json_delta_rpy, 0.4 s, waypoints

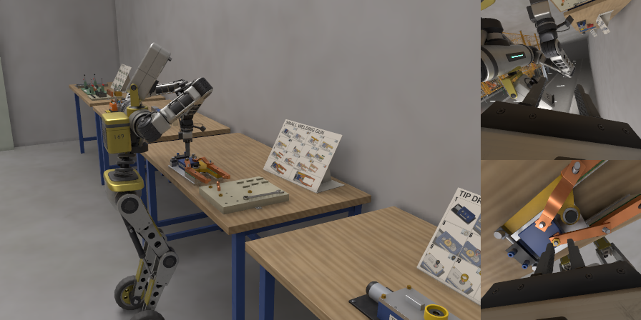R 292 28 965, 0 0 -100, -25 -97 0, 26. L 354 217 1244, -20 -98 -6, 88 -21 43, 56. Base. Camera -375 -2223 1664, 38 88 -30, 92 -39 0

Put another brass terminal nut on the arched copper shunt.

{"right": {"position": {"x": 9.1, "y": -108.7, "z": 4.2}, "rotation": {"roll": 0.0, "pitch": 0.2, "yaw": 24.9}, "grip": 0.28}, "left": {"position": {"x": 0.0, "y": -0.2, "z": -0.1}}}
